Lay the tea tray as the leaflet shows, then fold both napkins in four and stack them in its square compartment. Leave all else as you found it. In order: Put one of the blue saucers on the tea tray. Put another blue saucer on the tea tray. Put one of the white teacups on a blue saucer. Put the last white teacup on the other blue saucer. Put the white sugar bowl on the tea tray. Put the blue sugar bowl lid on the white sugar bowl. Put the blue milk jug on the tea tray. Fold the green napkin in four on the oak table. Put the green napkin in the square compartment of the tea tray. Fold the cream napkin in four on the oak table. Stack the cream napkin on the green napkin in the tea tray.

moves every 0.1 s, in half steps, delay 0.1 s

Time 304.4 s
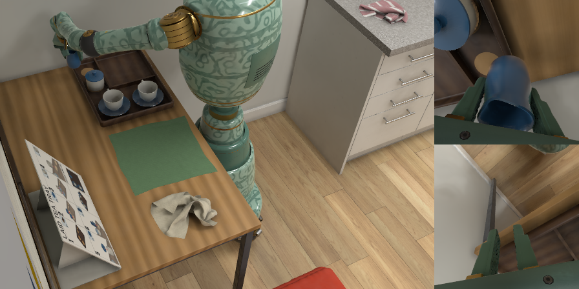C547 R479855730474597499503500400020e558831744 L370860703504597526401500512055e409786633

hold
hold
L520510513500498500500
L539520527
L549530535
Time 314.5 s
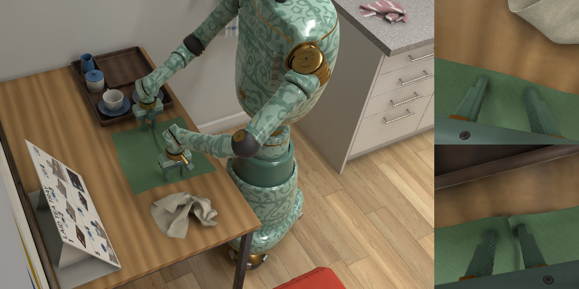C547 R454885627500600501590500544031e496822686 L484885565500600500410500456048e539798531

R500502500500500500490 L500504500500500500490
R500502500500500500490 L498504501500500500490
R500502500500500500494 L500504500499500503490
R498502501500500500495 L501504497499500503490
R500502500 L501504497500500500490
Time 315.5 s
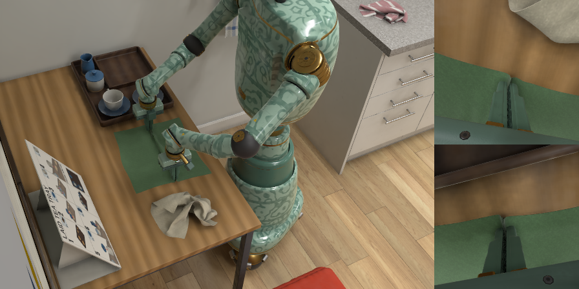C547 R454884627500600500590500544003e496822687 L484884565500600500410500456002e539797531

R501482502 L501482502
hold
hold
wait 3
L503500501
hold
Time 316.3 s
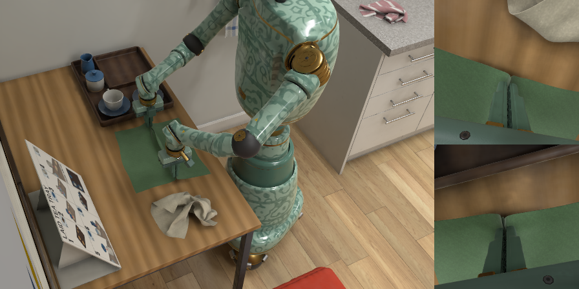C547 R454880627500600500590500544003e495822687 L484880565500600500410500456002e539795530

hold
hold
hold
R491476497497500507500 L492476495497500507500
R480450491493500514500 L482450490494500516500
R471428485488500522500 L469426485489500524500
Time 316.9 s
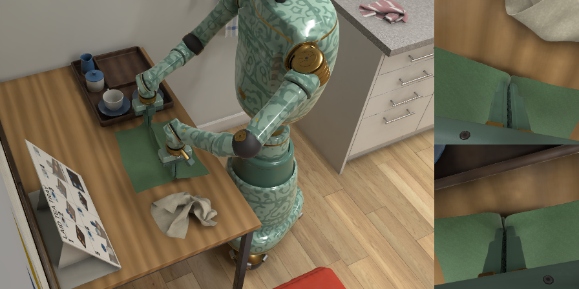C547 R453876627496600498590504544003e495822688 L483877565496600498410496456002e540794528

R461414480487500528500e492494510 L460412478487500528500
R448412474485500529500 L449410473485500529500
R438416471487500528500 L440414470484498527500
R433422470489500526500 L435420466486498526500e490462492
R435430470487500525500 L439430468487500525500e493466493
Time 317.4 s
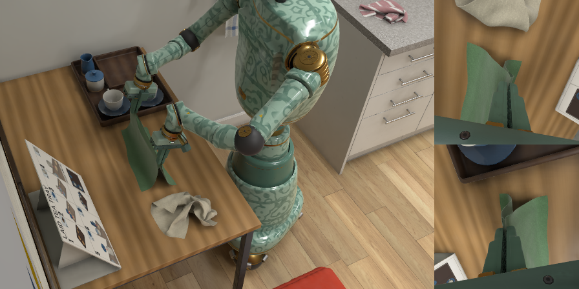C547 R439854620471595486585532541003e491819689 L469854558471595486415467458002e540784522

R466462484490500518500 L466464481492500517500
R498502501495500510500 L501502497495500508500
R527536516499500503500 L529536512498500501500
R547556524502500496500 L549556523501500497500
R560560530504500495500 L559562528502500496500
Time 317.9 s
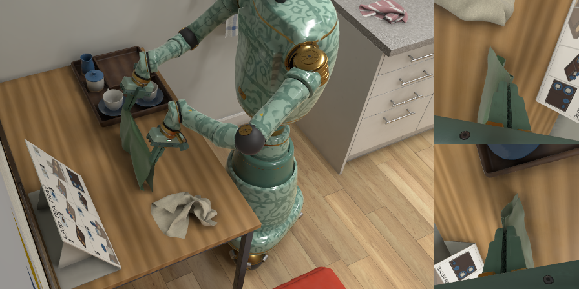C547 R436852619462590481581543539003e490818691 L467852556462590481419457460002e540782521

R563556531504500495500 L562558529503500493500
R564554532503500493500 L565554530503500493500
R566556531503500493500 L566554531503500493500
R564554532503500493500 L566554531503500493500
R563552531503500493500 L563552531501500494500
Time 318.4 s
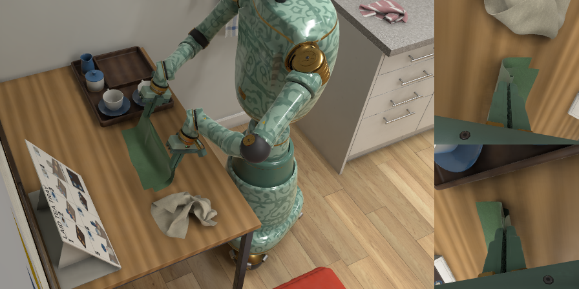C547 R454868628467593484584537540003e501824701 L484868565467593484417463459002e546791521

R555544529 L555544526501500497500
R547536524 L549538523501500497500
R543532522502500499500 L544532519
R542528520 L539528520
R536526519 L538526518e508514505
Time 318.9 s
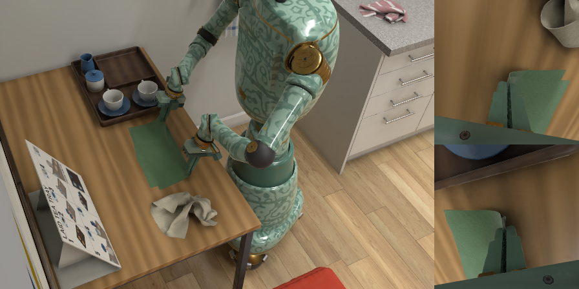C547 R468879634469594485584535541003e510827710 L498879572469594485416465459002e550799523

R531522515500500500532 L533522514500500500533
R518510510 L517510508
hold
hold
hold
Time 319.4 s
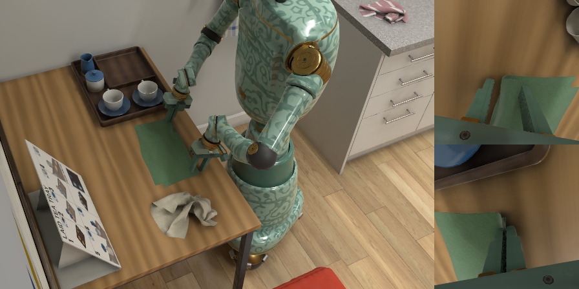C547 R473882637469594485584535541018e514828714 L504882574469594485416465459035e552802524

hold
hold
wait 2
R506478501 L504478502
R508454502500498500535 L508456502500500500540
R506444498502494499500 L509448496501500497540
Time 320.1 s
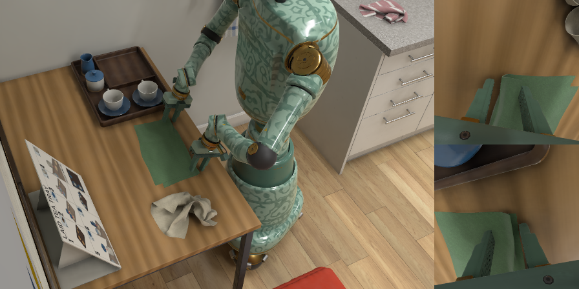C547 R473880637469594485585534541035e514828714 L504880574469594485416465459035e552801524

R501442487502486496500 L507444486499500496540
R492440462505464492500 L503440460500502493525
R483442437510442489500 L499438432500502488500
R479454423512430490500 L496438410498502482500
R476468423513428491500e437476417 L496440398499500479500
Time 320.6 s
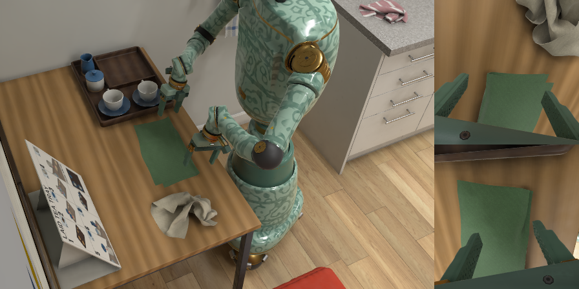C547 R472864630478596482572528564070e504825708 L505864566474595485414470459100e555791515

R474476424513426491500e444472410 L496442395500500481500
R474478424515426493500e446464406 L497442392500502481500
R475478425516428495500e454460403 L497442392499500479500
R473478425515428497500e465454399 L496442395499500479500
R472476428514428500500e475450399 L496442398500500481500
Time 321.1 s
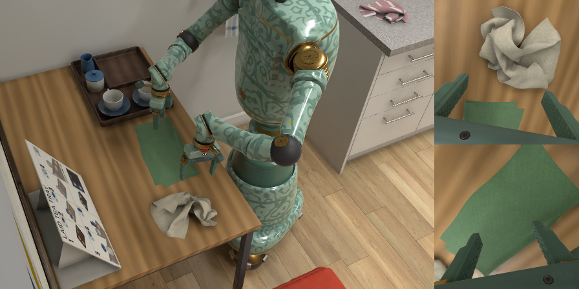C547 R465858608498599488513512598070e488816682 L504848537492599485409486461100e565774505

R473474432514432503500 L497444404498500482500
R480478446509446503500 L499456425498500487500
R486482464505464504500 L499470451499500491500
R492490484502482503500 L499484477
L500494493
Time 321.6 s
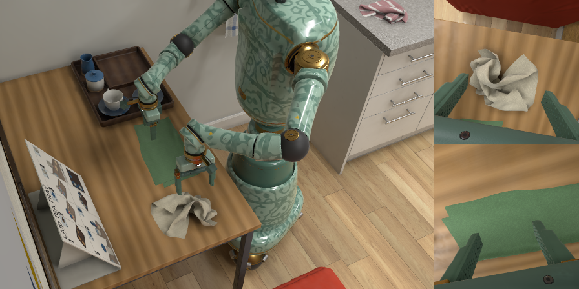C547 R459852592501600500458501591070e484804660 L503836515506599485408499461100e568766503

R500500500
hold
R501502502500500500480
R509518506
R520540513500502500500 L501498502
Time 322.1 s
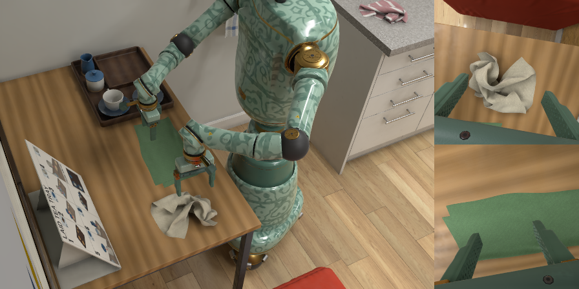C547 R459852591500600500456500590055e484803659 L503835514506599484408500461100e568766503

R531562518500504500500
R537578524500504500500
R541586526500504500500
R540582524498504501500
R532572520
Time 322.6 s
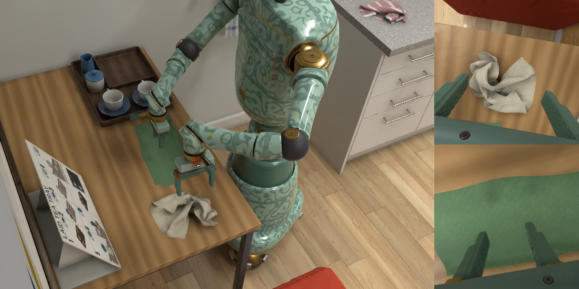C547 R468872597501600500459500591050e490813665 L503835514506599484408500461100e568766503

R521558515500502500500
R513544508
R506528501
R503514501
R502506503500500500490
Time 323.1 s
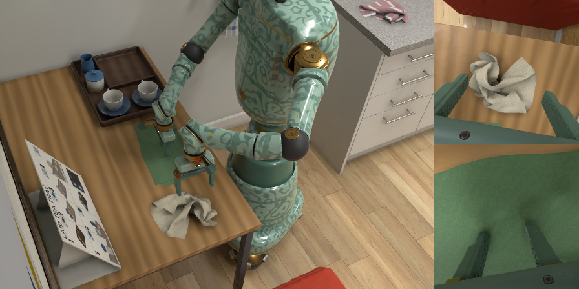C547 R472884599500600500460500592050e495818667 L503835514506599484408499461100e568766503

R501506502
R501506502500500500490
R501506502500500500490
R501506502500500500490
R499506503500500500490
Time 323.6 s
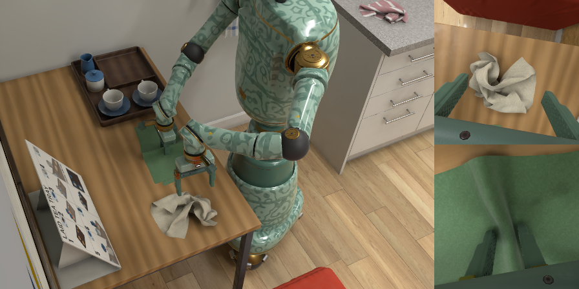C547 R472884599500600500460500592028e495818667 L503835514506599484408499461100e568766503

R499506503500500500490
R499506503500500500490
R502506503500500500491
R502506503502500499494
R501506502502500499495
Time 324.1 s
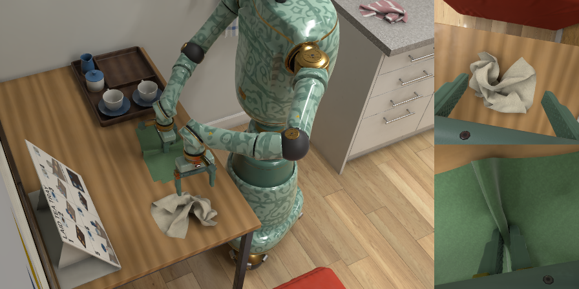C547 R472884599499600500460500592003e495818668 L503835514506599484408499461100e568766503

hold
hold
R502506503
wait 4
R502484503
R502462503
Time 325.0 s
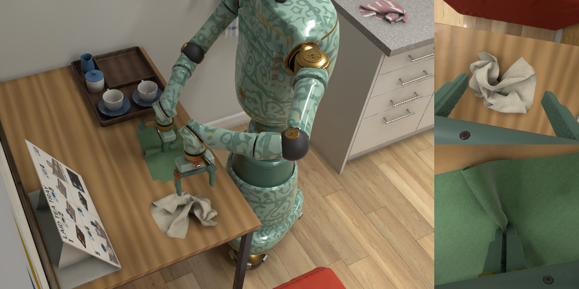C547 R473884599500600500460499592003e495818667 L503835514506599484408500461100e568766503

R500436500500498500500
R500420500
R500412500500498500500
R500410500
R500410500502498499500
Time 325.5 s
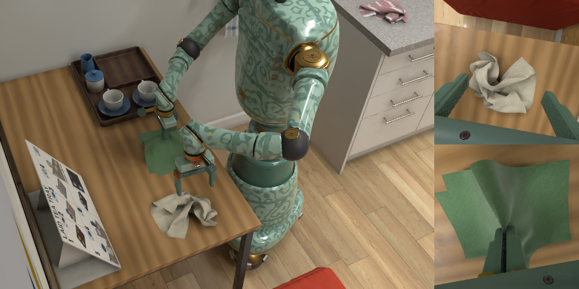C547 R473864599499600500459500591003e491815670 L503835514506599484408500461100e568766503

R500412500
R500412500502498499500
R500414500501496497500
R501430502
R501450502e481470496
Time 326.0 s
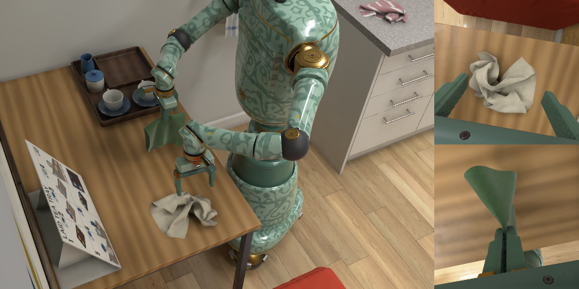C547 R472841599500600500457500590003e482805670 L503835514506599484408500461100e568766503

R500472500
hold
hold
hold
hold
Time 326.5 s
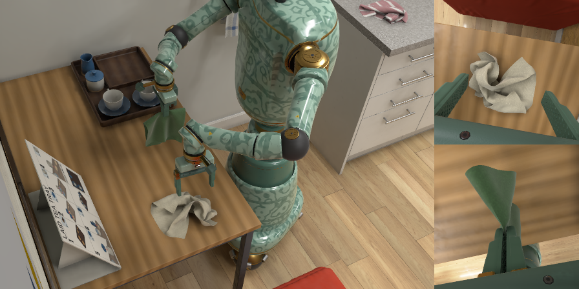C547 R472836599500600500456500590003e479801669 L503835514506599484408500461100e568766503

hold
hold
hold
hold
hold
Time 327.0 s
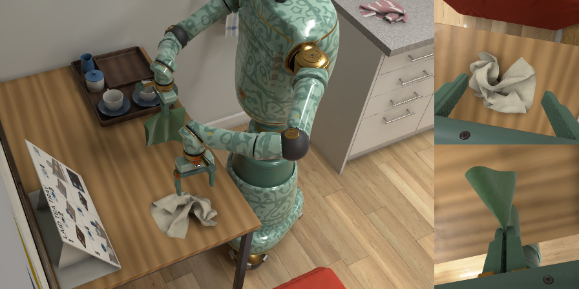C547 R472836599500600500456500590003e479801669 L503835514506599484408500461100e568766503

hold
hold
hold
hold
hold
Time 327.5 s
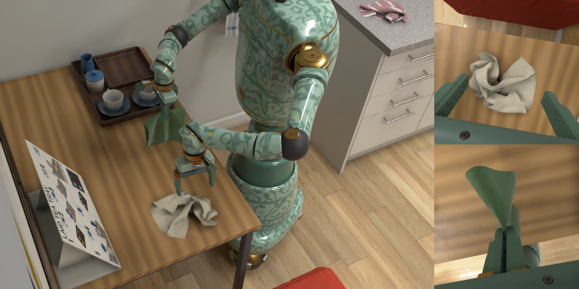C547 R472836599500600500456500590003e479801669 L503835514506599484408500461100e568766503

hold
R498498504
R485488514498506501500
R469474525494516499500
R447462544491526497500
R431454559489532498500
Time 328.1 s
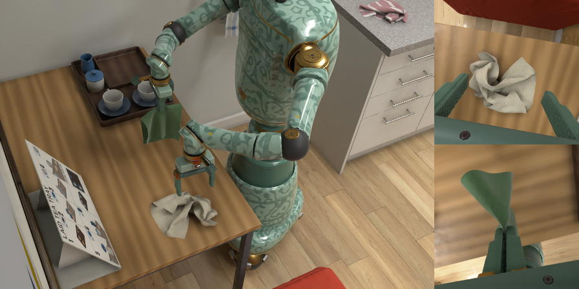C547 R467833603501600497464503593003e477800672 L503835514506599484408500461100e568766503

R427458571489536498500
R432468580488540496500e490494580
R436480592487540499500
R438492600487540502500
R441496603487540502500
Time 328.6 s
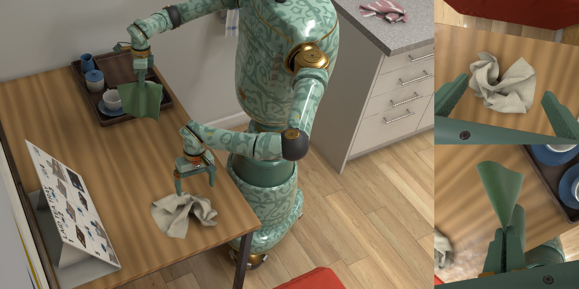C547 R448824625499599485500515599003e473796694 L503835514506599484408500461100e568766503

R443498604487540502500e528510587
R442498605488540503495e532510579
R441498603488542503500e532506575
R441498603487542506500e533502569
R440498606488540508500e534500564
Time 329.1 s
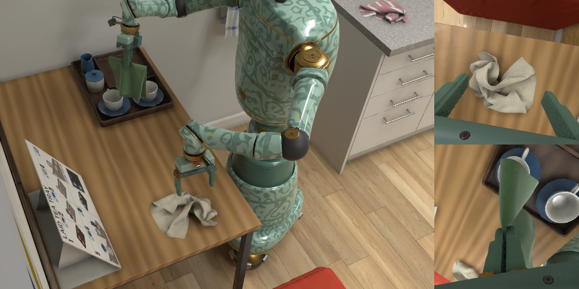C547 R432824654489596474537528588002e480798718 L503835514506599484408500461100e568766503

R440498606489540509500e533496555
R441500603489540509500e530496547
R439506601491540508500e529500538
R443516596491538508500e525506527
R445528588492534510500e524512518
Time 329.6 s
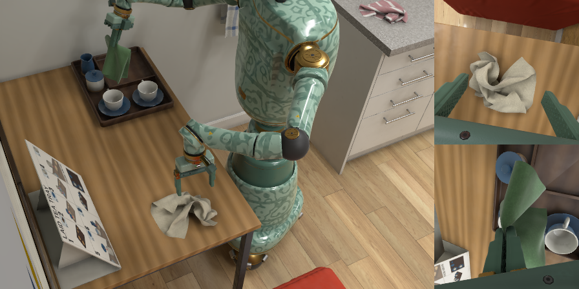C547 R415825683471592472564540565002e489798733 L503835514506599484408500461100e568766503

R448538581494532509500e520516509
R454546575494530509500e517520501
R461554568495528508500
R480558554497520507500
R501558538499512506500
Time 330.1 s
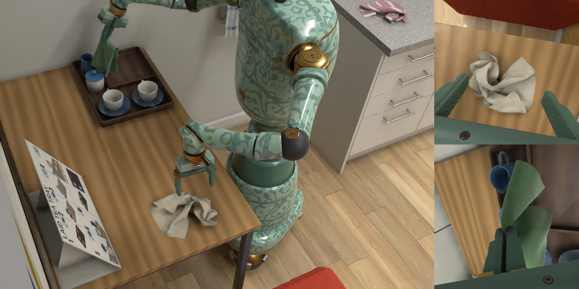C547 R402837705458587476576549542002e494802735 L503835514506599484408500461100e568766503

R524560525499506503500
R537562521
R545558521
R550554522
R552550526e554518517
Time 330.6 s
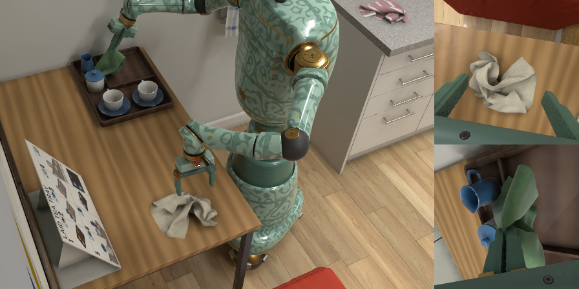C547 R410853712455586477577550539002e504807739 L503835514506599484408500461100e568766503

R555548526
R555548526
R552548526
R551546527
R549544523
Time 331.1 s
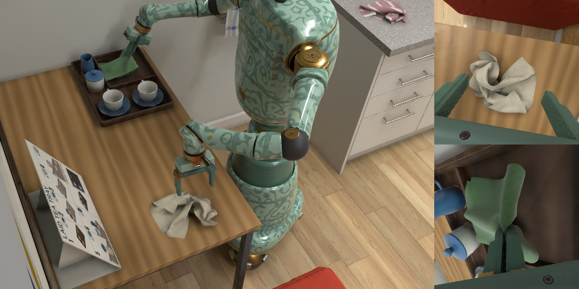C547 R425867720455586477577550539002e519811744 L503835514506599484408500461100e568766503

R540542517
R529538515
R523534514e521514491
R521530510500500500511
R513516506
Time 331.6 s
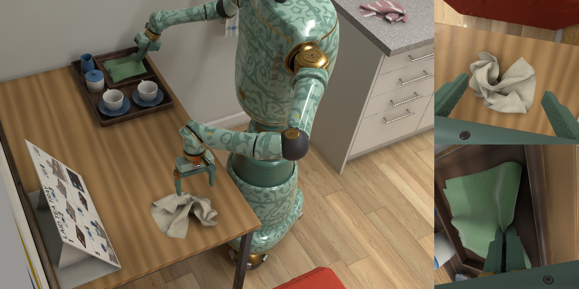C547 R434878724455586477577550539002e529814744 L503835514506599484408500461100e568766503

R507504503500500500516
R501496502
hold
hold
R502498499
hold
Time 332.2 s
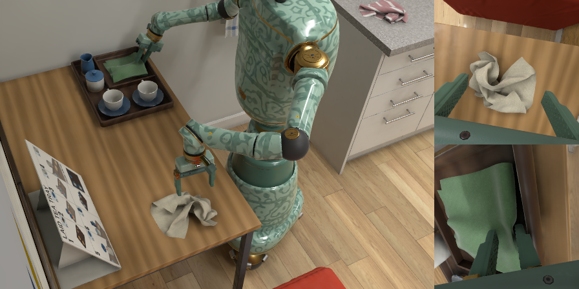C547 R436879725455587477577550539024e530814744 L503835514506599484408500461100e568766503

hold
R507484503 L490504507502516499490
R512468507 L480512513503534501500
R514460507 L468518521506552501500
R515458505 L458520527507566500500
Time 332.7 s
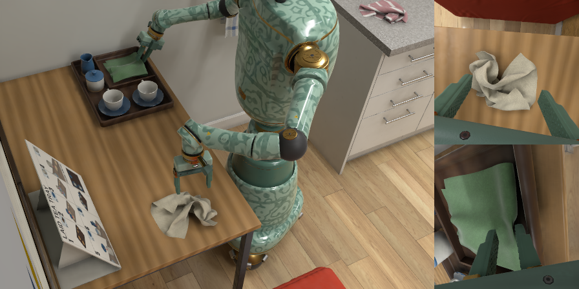C547 R437875726455586477577550539024e532813746 L501837516504599485404500473090e566767504

R513450506 L456524531507574500500
R513442506e514474522 L454524532509578499500
R513428506e512470523 L455524534509576499500
R512420504e509464528 L457524533509576499500
R509434503e505470523 L459524532508576497500
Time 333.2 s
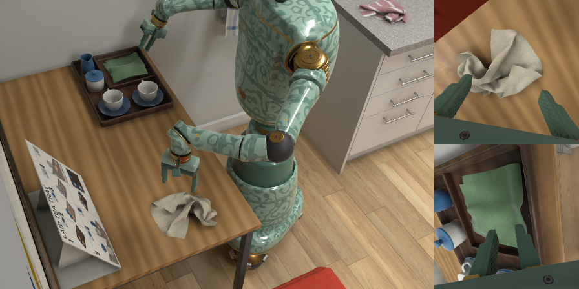C547 R441859727455586477577550539024e536805752 L489843524498600493409501541090e558774508

R507454503 L459522529507572496500
R503476501 L468518523505556497500
R500492500 L479512516502538499500
L491506508500520500500
hold
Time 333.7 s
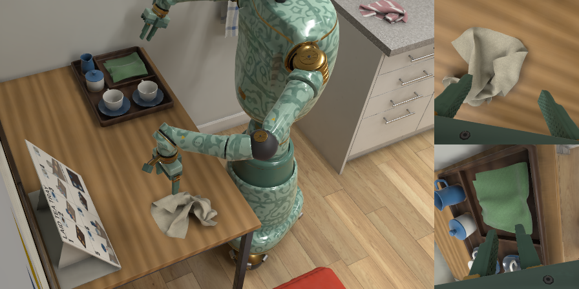C547 R442849728455586477577550539024e537800756 L479849531500600500447500585090e548780514

hold
B500501501
B501506509
B502515523
B503526537
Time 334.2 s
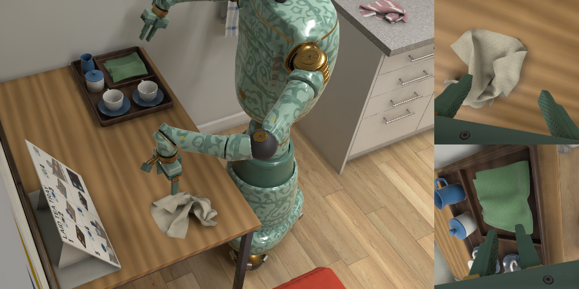C547 R441849726456586476577550540024e536800754 L480849529500600500448500585090e550780513

B504535550
B504541560
B504545566
B505548569
B505546566
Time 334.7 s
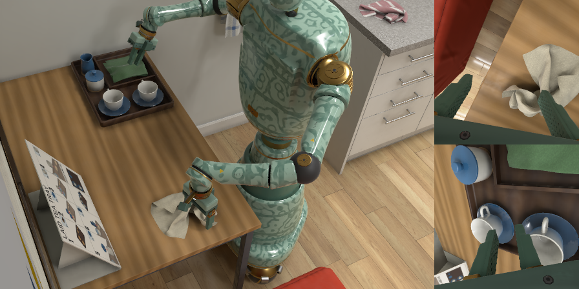C547 R433849678461586468567550554024e521800725 L511849493500600500432500573090e582780492

B504541559
B504536551
B503526538
B502515522
hold
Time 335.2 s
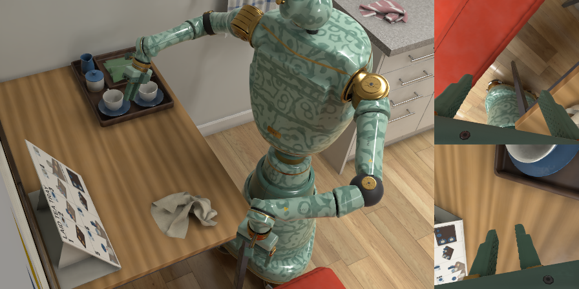C547 R436848628468587461554550567024e511800693 L550849463499600500418499557090e619780477

hold
hold
hold
hold
hold
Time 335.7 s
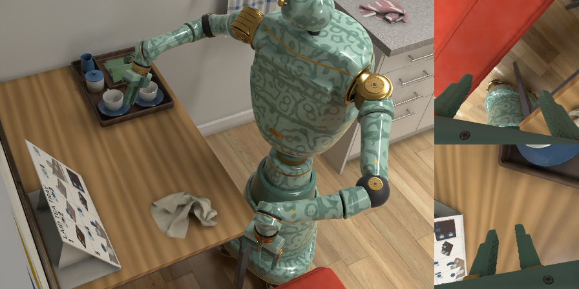C547 R436849625469586461554550568024e511800690 L552849462500600500417500556090e622780476

hold
R515500483503496501540
R532502460506490498540
R550504437511482498540
R565504420513478498530e466494484
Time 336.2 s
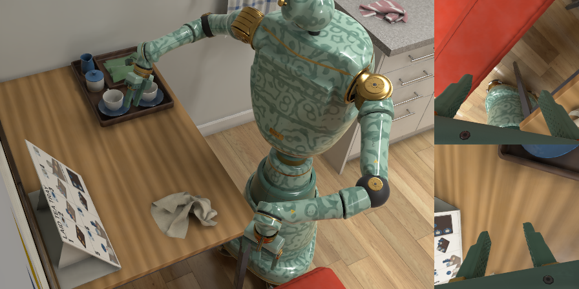C547 R440849621471587461551549571061e509800690 L552849462500600500417500556090e622780476

R571504411513476498500e458496475
R573504407512476500500e450498463
R573504410513476501500e450508452
R573504410514476503500e456526436
R572504408514476503500e468546421
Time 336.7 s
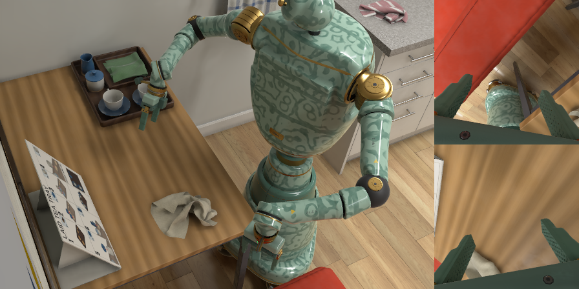C547 R458851596478592468534538586091e497800681 L552849462500600500417500556090e622780476

R570504407512476504500e479556409
R570504407511476502500e487558399
R572502408511476502500e496556391
R572502408512476504500e502548386
R570504407512476504500e509538382
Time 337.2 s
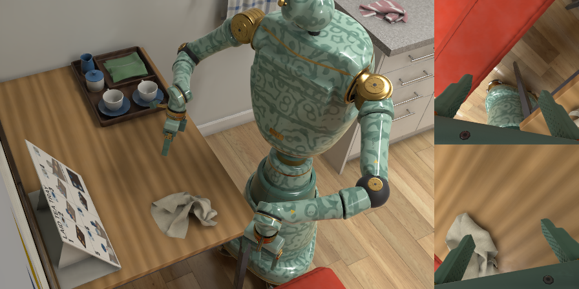C547 R478852570481595475512527596091e492814655 L552849462500600500417500556090e622780476

R569504408514476503500e515530380
R572502408514476503500e520522380
R572502408512478504500e527512384
R570502407510478505500e534504387
R570502407510476505500e538496390
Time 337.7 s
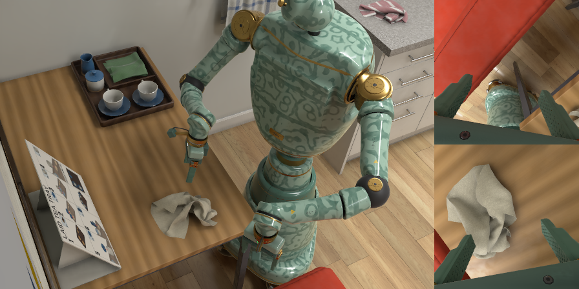C547 R497853544482597484488514598091e497822622 L552849462500600500417500556090e622780476

R569504408510476505500e543490393
R568504410509478506500
R563502416507480507500
R548500435506484506500
R532500458502490503500
